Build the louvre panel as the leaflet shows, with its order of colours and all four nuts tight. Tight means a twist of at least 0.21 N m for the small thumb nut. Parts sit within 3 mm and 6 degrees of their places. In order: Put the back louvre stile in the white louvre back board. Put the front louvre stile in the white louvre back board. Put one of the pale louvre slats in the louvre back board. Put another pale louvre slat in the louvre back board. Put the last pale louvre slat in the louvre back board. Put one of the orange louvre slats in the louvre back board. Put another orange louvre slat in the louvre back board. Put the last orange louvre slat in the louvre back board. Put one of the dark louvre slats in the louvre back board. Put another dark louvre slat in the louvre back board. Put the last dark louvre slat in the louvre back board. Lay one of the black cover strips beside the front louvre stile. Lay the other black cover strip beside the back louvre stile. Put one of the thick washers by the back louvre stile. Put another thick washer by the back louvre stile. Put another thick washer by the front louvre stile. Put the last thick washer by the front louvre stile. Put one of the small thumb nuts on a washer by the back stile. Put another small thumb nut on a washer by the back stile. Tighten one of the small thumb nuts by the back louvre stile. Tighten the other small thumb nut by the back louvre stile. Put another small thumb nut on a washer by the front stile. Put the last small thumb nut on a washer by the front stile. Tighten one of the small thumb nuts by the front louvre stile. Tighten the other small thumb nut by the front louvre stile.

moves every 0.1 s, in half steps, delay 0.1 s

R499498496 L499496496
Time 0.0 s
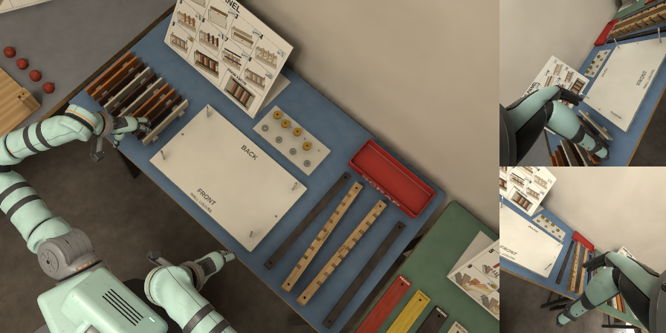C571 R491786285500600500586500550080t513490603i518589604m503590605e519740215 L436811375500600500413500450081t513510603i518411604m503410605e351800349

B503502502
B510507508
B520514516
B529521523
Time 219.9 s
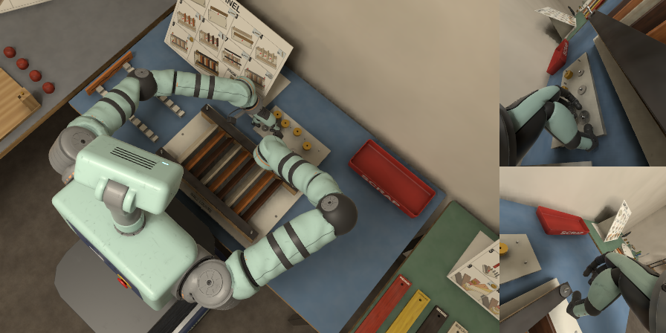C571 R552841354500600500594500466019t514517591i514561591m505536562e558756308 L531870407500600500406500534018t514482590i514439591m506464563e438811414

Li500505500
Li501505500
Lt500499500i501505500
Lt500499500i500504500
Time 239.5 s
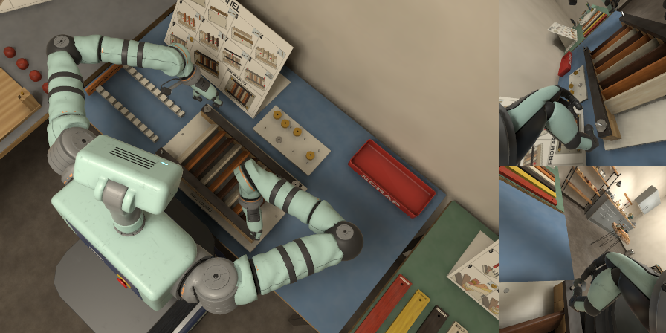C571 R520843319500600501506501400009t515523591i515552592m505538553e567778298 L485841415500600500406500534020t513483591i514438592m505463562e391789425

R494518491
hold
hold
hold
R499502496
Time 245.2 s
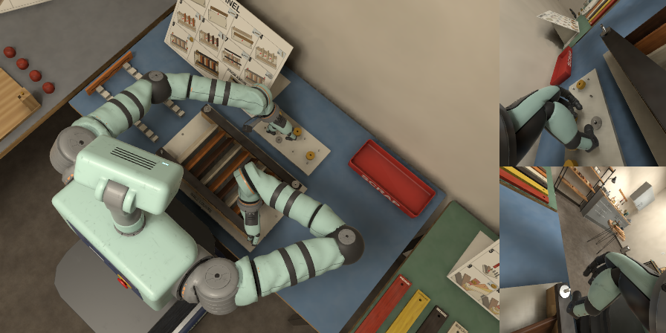C571 R519841317500600500503500400020t514517591i514562592m505537562e568779296 L543861397500600500406500534020t513483591i514438592m505463562e449806410

hold
L496510499
L496522499
L496528499
L496528499
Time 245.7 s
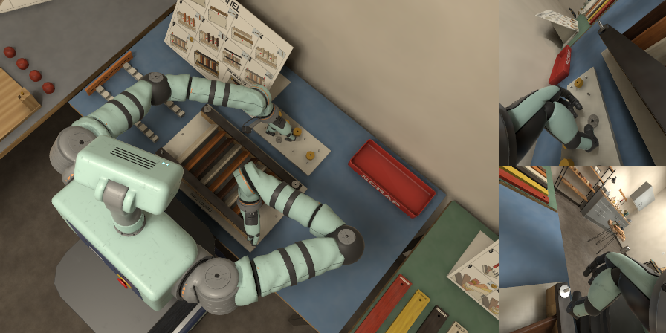C571 R518841317500600500503500400020t514517591i514562592m505537562e568779296 L542864397500600500406500534020t513483591i514438592m505463562e449808409

L497522496
L498512498
L498504498
hold
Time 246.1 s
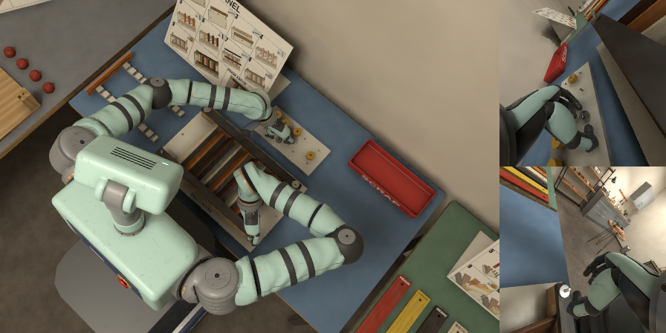C571 R519841317500600500503500400020t514517591i514562592m505537562e568779296 L542869397500600500406500534020t513483591i514438592m505463562e449811407

L498500500500500502500
Lt500497500i500503500
Lt501495500i501505501
L496500499500500500500
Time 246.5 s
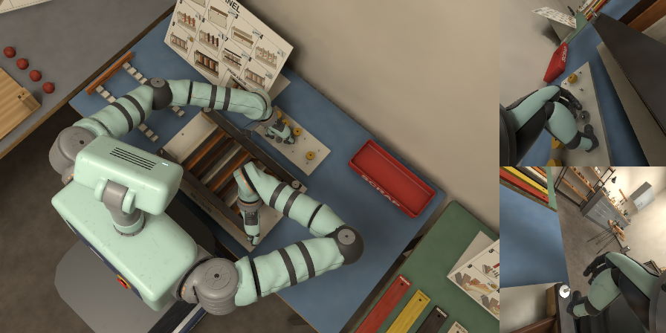C571 R518841317500600500503500400020t514517591i514562592m505537562e568779296 L542870397500600500406500534019t513483591i514439591m505463562e450811407

Li501505501
Lt500498500i500505500
Li500505500
Lt500498500i500505500
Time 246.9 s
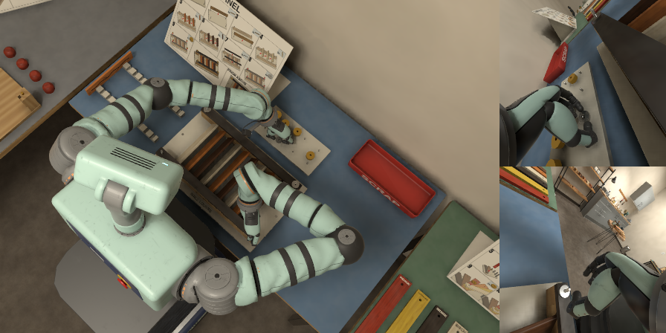C571 R519841317500600500503500400020t514517591i514562592m505537562e568779296 L542870397500600500406500534012t514478591i515444591m505463562e449811407

Lt501497500i500500501
Lt501496500i500499500
Lt500499499i500502499
Lt500498498i501504498m500500498
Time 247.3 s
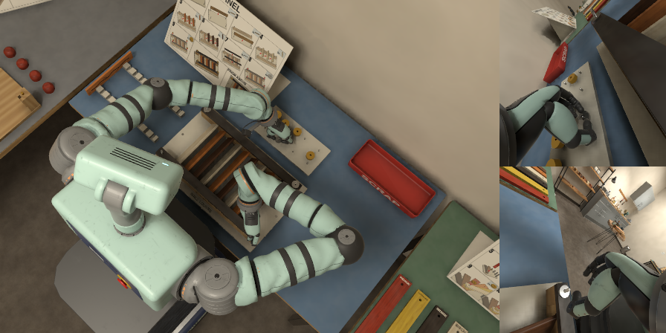C571 R518841317500600500503500400020t514517591i514562592m505537562e568779296 L542870397500600500406500534009t514476591i515446591m505463562e449811407

Lm500500497
Li501505499
Lt500497499m500500497
Li500506499
L498498498t500496499m500500497
L498490498t500495498i501507497
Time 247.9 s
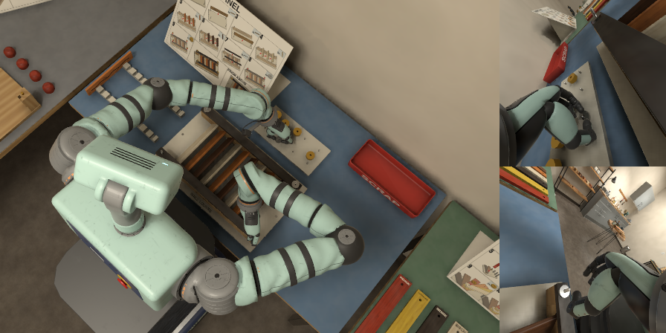C571 R518841317500600500503500400020t514517591i514562592m505537562e568779296 L542870397500600500406500534009t514476590i515446591m505463558e449811407

L496480501
L496466501t501493497i502509496m500500498e500478512
L496452501
L498432498
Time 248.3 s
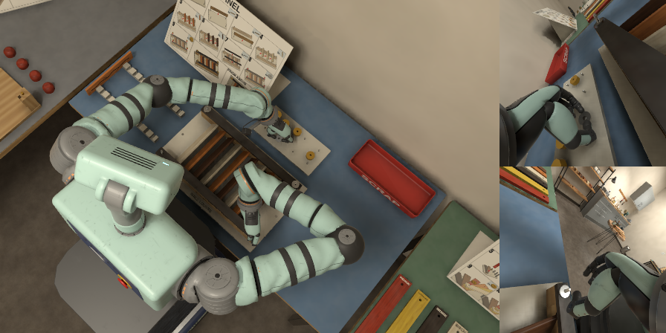C571 R519841317500600500503500400020t514517591i514562592m505537562e568779296 L542866397500600500406500534009t514476591i515447592m505463556e449808409

L495418497t500492497m500499498
L487416495500506500500
L472424493500512500500
L447448490498524500500
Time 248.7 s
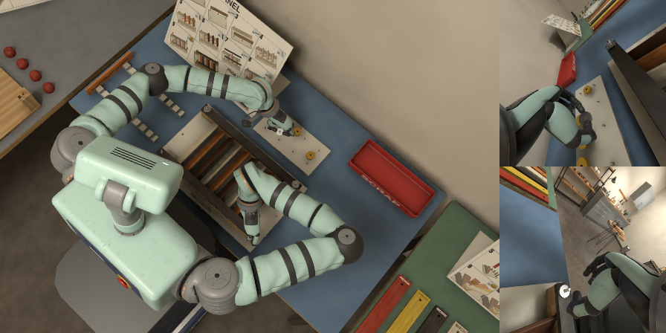C571 R518841317500600500503500400020t514517591i514562592m505537562e568779296 L541850397500600501406500535009t515476591i516447592m505462554e447800414

L422472485498536500500
L411488483498542502500
L409496484498542502500
L409500482498544502500
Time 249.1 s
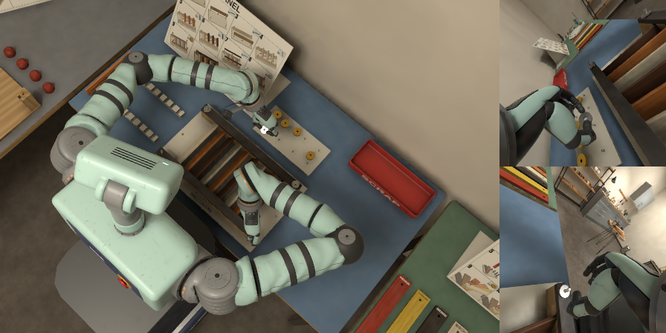C571 R518841317500600500503500400020t514517591i514562592m505537562e568779296 L526843394500600501417500557009t514476591i516448592m505462553e436798420

L408500480498544502500
L409498482498544500500
L409498482498544502500
L409498482498542502500
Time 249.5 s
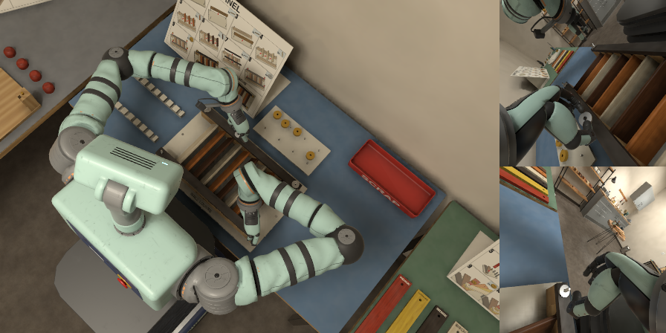C571 R518841317500600500503500400020t514517591i514562592m505537562e568779296 L506843390501600501440500580009t514476591i516448592m505462553e423799424

L409500482498542502500
L409500482498544502500
L408498480498544502500
R500498498 L410498480500544502500
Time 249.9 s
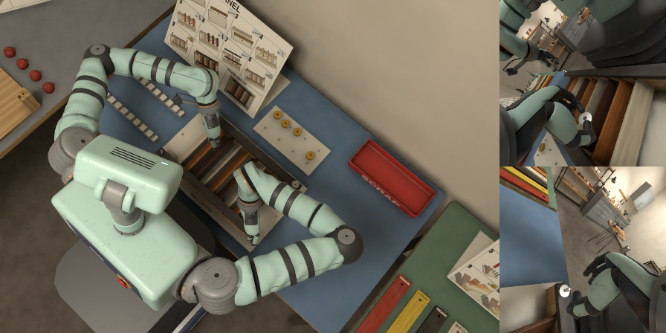C571 R518841317500600500503500400020t514517591i514562592m505537562e568779296 L486843386501600500469500595009t514476591i516448592m505462553e411799425

L411500481500544502500
L409500482498542502500
L411498481498542502500
L415502483498542502500
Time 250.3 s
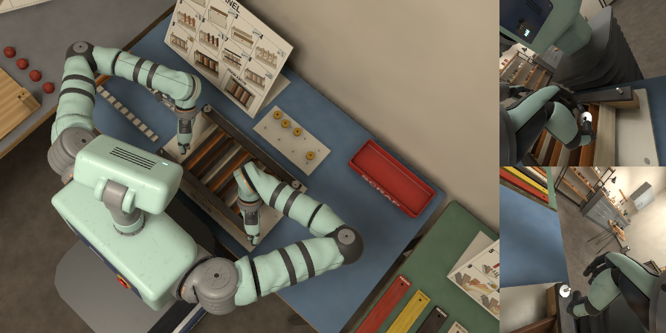C571 R518841317500600500503500400020t514517591i514562592m505537562e568779296 L469843383501600501497499600009t514476591i516448592m505462553e400796425

L425506485498536502500
L452514487498524502500
L478522492500512502500
L491514498500504502500
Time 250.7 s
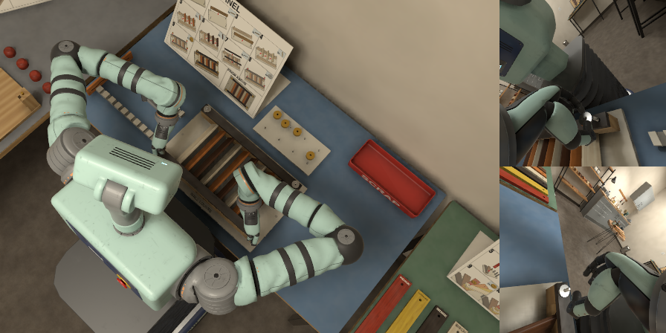C571 R518841317500600500503500400020t514517591i514562592m505537562e568779296 L451845379501600500526500597009t514476591i516448592m505462553e392795424

L498502498
hold
hold
Lt502492496
hold
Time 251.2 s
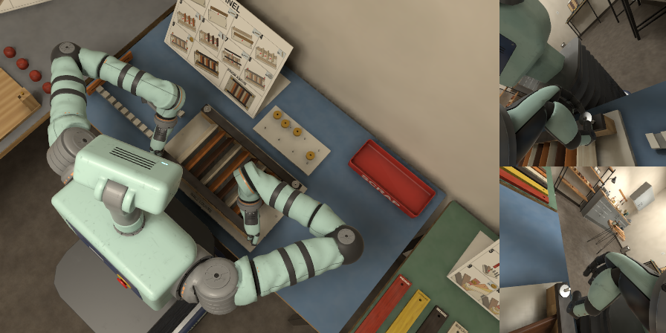C571 R518841317500600500503500400020t514517591i514562592m505537562e568779296 L450847379500600500527500596009t514476591i516448592m505462553e392796424

L500498498
L502500498
hold
hold
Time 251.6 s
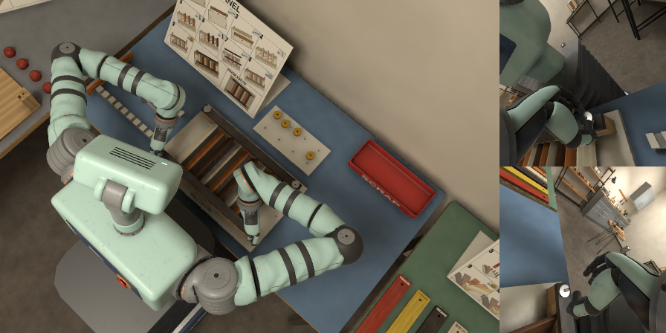C571 R518841317500600500503500400020t514517591i514562592m505537562e568779296 L450847379500600500527500596009t516477591i516448592m505462553e392796424

hold
L499500496
L499504494
L499506496
L500506498
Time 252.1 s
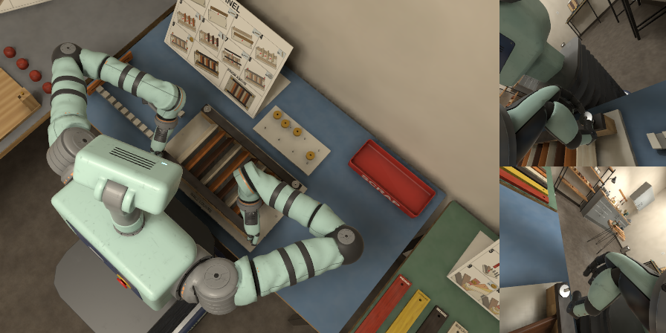C571 R518841317500600500503500400020t514517591i514562592m505537562e568779296 L450848378500600500527500596009t516477591i516448592m505462553e392797424

L500508498
L500512498
L500516498
L498516498t500494497i500506497
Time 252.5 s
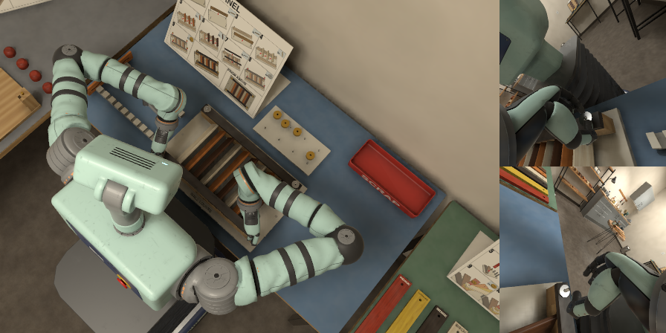C571 R518841317500600500503500400020t514517591i514562592m505537562e568779296 L451850378500600500527500596009t515477591i516448592m505462553e392798424

L498508498t500498499i500502499
Lt500501500i500499500
L500498498t500502500
Lt500503500i501498500
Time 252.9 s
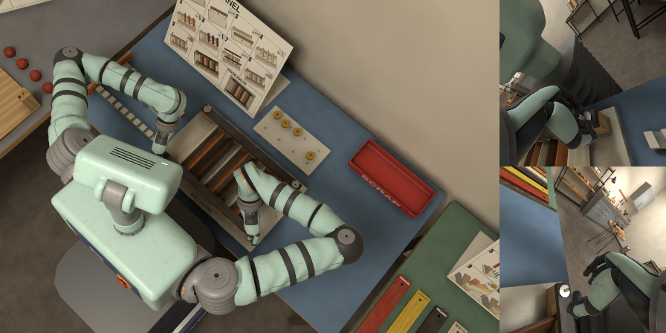C571 R518841317500600500503500400020t514517591i514562592m505537562e568779296 L450853378500600500527500596009t516477591i515447592m505462553e392800423

Lt499505500i499493500m500501503
Lt499506501i499492500m500500505
Lt498504500i498493500m500500505
Lm500500505
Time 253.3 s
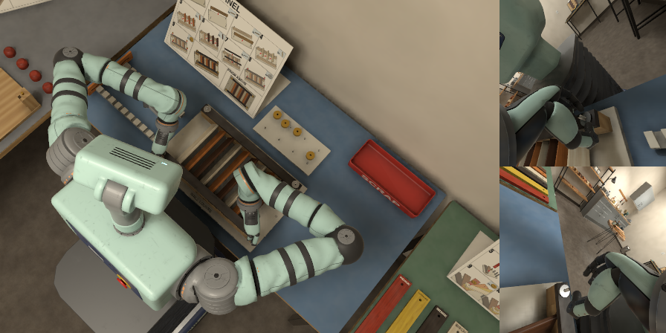C571 R518841317500600500503500400020t514517591i514562592m505537562e568779296 L450853378500600500527500596017t515482591i515442592m505463555e392800423

Lt499500499m500501504
Lm500501504
hold
hold
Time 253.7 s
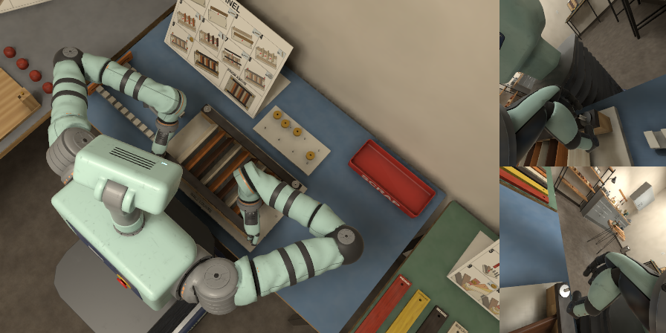C571 R518841317500600500503500400020t514517591i514562592m505537562e568779296 L450853378500600500527500596020t514483591i514438592m505464562e392800423

Rt500500501i500501501
Rt501496507i500506508m500500510
Rt501486513i501517513m499510528
Rt500477512i503523511m499535540
Rt500477506i505519504m500547533
Rt499485501i505508500m501543516
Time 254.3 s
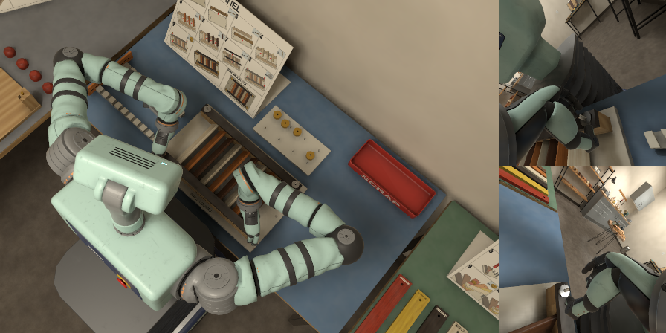C571 R518841317500600500503500400034t515509600i514574603m504539580e568779296 L450853378500600500527500596020t514483591i514438592m505464562e392800423

Rt499493499i504503499m501524502
Rt499497499m501512499
hold
hold
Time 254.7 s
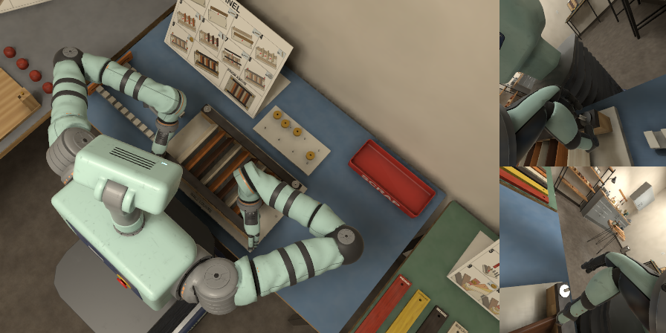C571 R518841317500600500503500400080t513490603i519585606m505587605e568779296 L450853378500600500527500596020t514483591i514438592m505464562e392800423

hold
R503492505500494500500t500508501i500499500m500496500 L500488498
R511488516500488500500t500513502i500494500m500490501 L500476498
R526490540500472500500t500516501i500491499m500487500 L500458498
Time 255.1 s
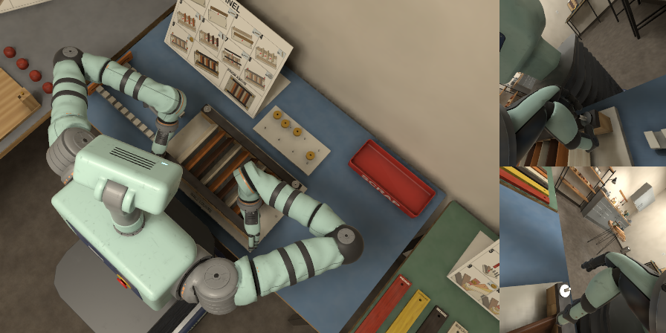C571 R519841318500600500504500400080t513491603i520585606m505589605e567779297 L451852378500600500527500596020t514483591i514438592m505464562e392800423

R539494563500456500500t499514500i501493499m500488500 L500448498
R546496576502446500500t499511500i501493499m500488500 L498456498
R551498579502442500500i500489500m500488500 L498470498
R553498581502440500500t500504500i500496500m500495500
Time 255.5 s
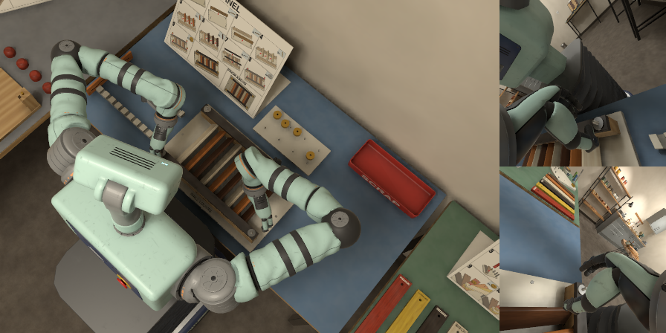C571 R525840328499600499528500404056t513507604i520576605m505576605e563769305 L451844378500600501527499596020t514483591i514438592m505464562e392793425

R553496581502440498500t501508500m500500499 L500494498
R552496583502440498500t500501500i500498500m500498500
R554496583502440500500t500503500i500495500m500495500
R554496583504440499500i500495500m500495501
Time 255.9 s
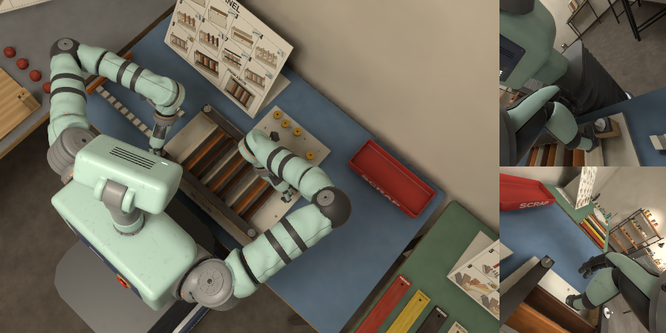C571 R538840349499600499571500430042t513514605i520570605m505569605e556760314 L450841379500600500527500596020t514483591i514438592m505464562e392792425

R553496581504440499500t500500499i500499500m500500501
R553498581504440499500t500506499i500498499m500498499
R553498581504440499500t500501500i500498500m500499500e499512506
R553498581502442500500t500504500i500497500m500496499e503522505
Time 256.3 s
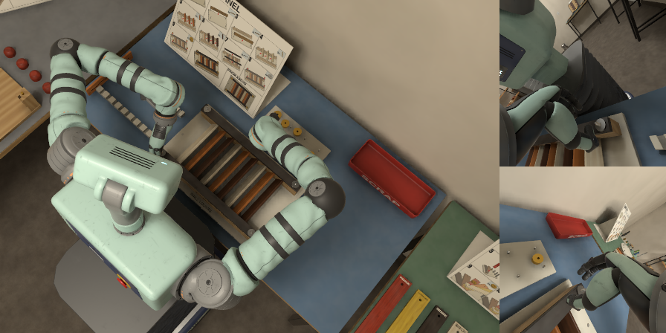C571 R549840366499600499593501463038t513515604i520566605m505565606e553757318 L450841379500600500527500596020t514483591i514438592m505464562e392792425

R553502579502442500500t500498500i500499500m500499500
R547522568504448499500t500498500
R536540556504458499500m500501500
R523556534504474499500
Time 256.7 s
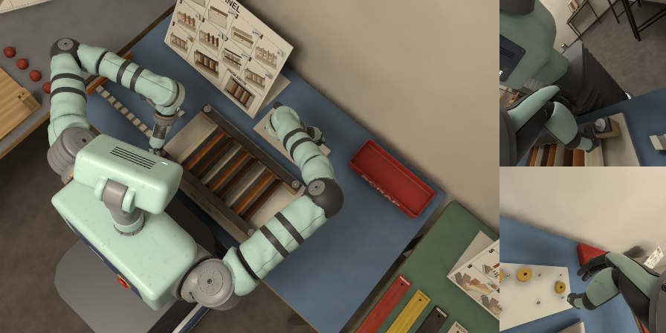C571 R560841384499600498600501506033t513517604i520563605m505563605e554763319 L450841379500600500527500596020t514483591i514438592m505464562e392792425

R511562514504488499500
R503554504504494499500
R500538500
R499518496
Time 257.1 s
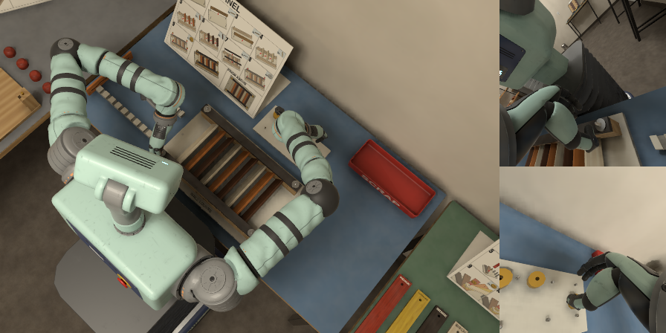C571 R565855391500600499597500523036t513515604i520564605m505564605e553773322 L450841379500600500527500596020t514483591i514438592m505464562e392792425

R499504496
hold
R498498498500500500500
hold
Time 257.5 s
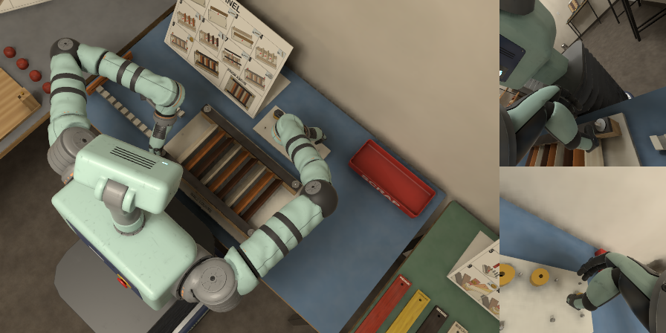C571 R565858391500600500597500523036t513515604i520564605m505564605e553775322 L450841379500600500527500596020t514483591i514438592m505464562e392792425

R499496496500502500500
R502494491500508500500
R505494483500518500500
R508496470500536500500
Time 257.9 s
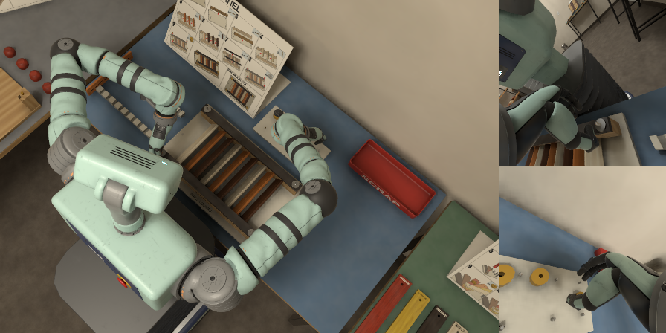C571 R565857391500600500598500521036t513515604i520564605m505564605e553775322 L450841379500600500527500596020t514483591i514438592m505464562e392792425

R508498462500550500500
R508498468500544500500
R505496476500530500500
R503496487500516500500
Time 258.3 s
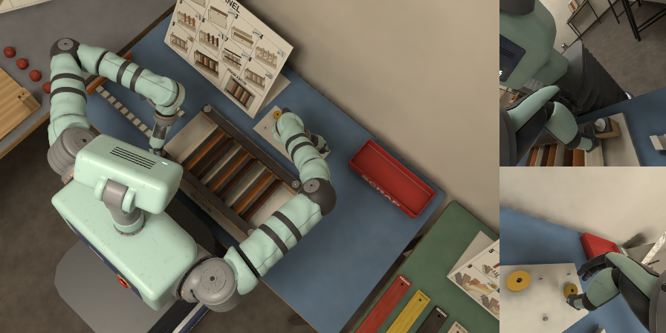C571 R566857385500600500600500493036t513515604i520564605m505564605e552775323 L450841379500600500527500596020t514483591i514438592m505464562e392792425

R501496494
hold
hold
hold
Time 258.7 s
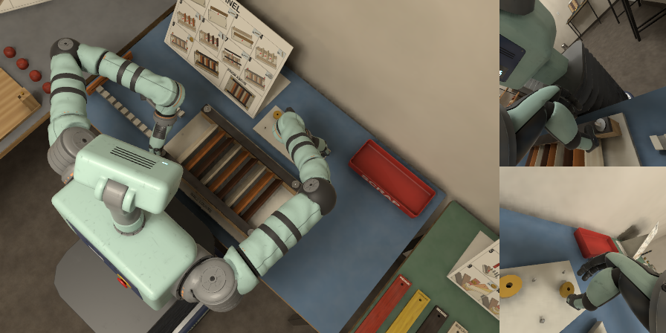C571 R567857383500600500599500483036t513515604i520564605m505564605e552775323 L450841379500600500527500596020t514483591i514438592m505464562e392792425

R500498498
R500504498
R499516496
R499526496
R499530496
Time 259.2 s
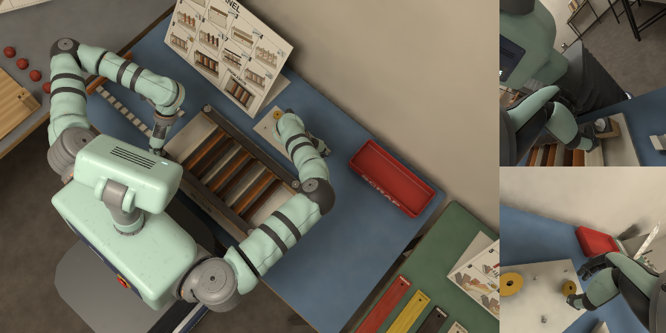C571 R567860383500600500599500483036t513515604i520564605m505564605e552776323 L450841379500600500527500596020t514483591i514438592m505464562e392792425

R499526496
R500518498
R500510498
hold
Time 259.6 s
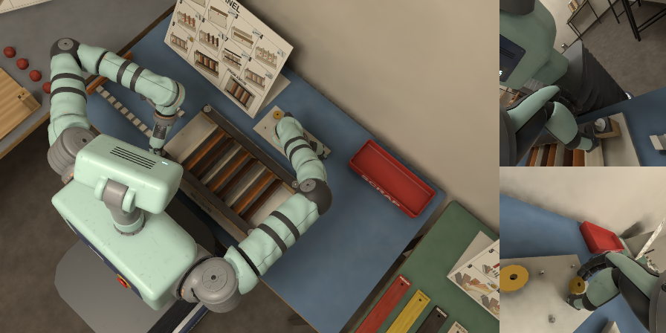C571 R567866383500600500599500483036t513515604i520564605m505564605e551780324 L450841379500600500527500596020t514483591i514438592m505464562e392792425

hold
R499496496t500502500i500498500m500498500
Rt500505500i500496500m500495500
hold
Ri500496500m500496500
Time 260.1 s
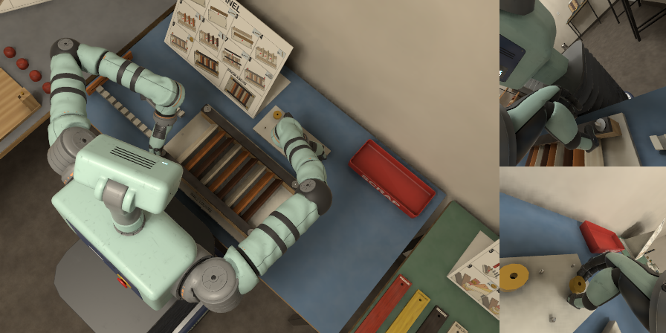C571 R567866383500600500599500483030t513518604i520561605m505561605e551781324 L450841379500600500527500596020t514483591i514438592m505464562e392792425

Rt500503500i500496500m500496500
Rt500503500m500496500
Rt500503500i500496500m500496500
Rt500499500i500498500m500500501
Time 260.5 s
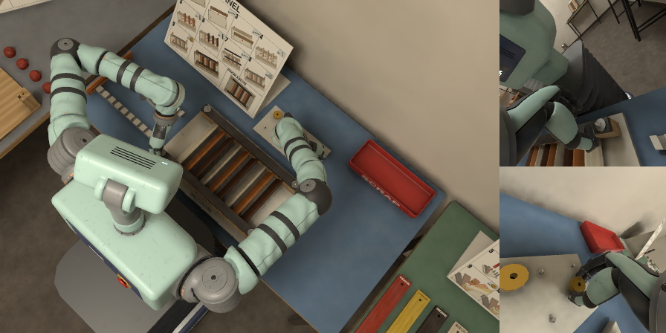C571 R567866383500600500599500483024t513521604i520557605m505557605e551781324 L450841379500600500527500596020t514483591i514438592m505464562e392792425

Rt500504499m500499499
Rt501509498i499497499m500496498
Rt501514497i499495499m500494498
hold
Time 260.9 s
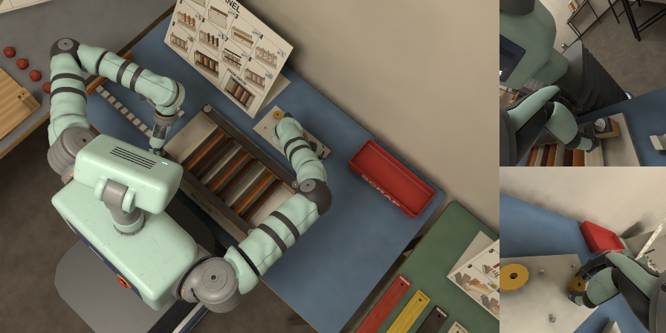C571 R567866383500600500599500483022t513522604i520557605m505556605e551781324 L450841379500600500527500596020t514483591i514438592m505464562e392792425

Ri499493498m500494498
Rt501512497m500493498
hold
hold
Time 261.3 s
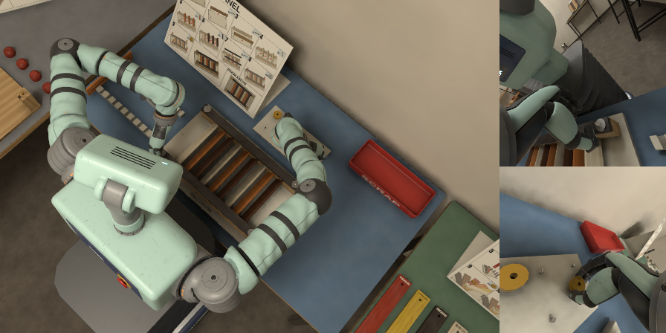C571 R567866383500600500599500483020t513523604i520556605m506555605e551781324 L450841379500600500527500596020t514483591i514438592m505464562e392792425

hold
hold
R501496496
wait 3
R500488498
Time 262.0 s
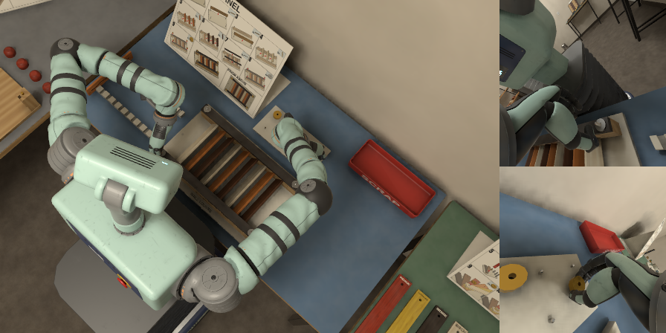C571 R567866382500600500599500483020t513523604i520556605m506555605e551781324 L450841379500600500527500596020t514483591i514438592m505464562e392792425

R500480498
R500468498
R499454496
R501436496
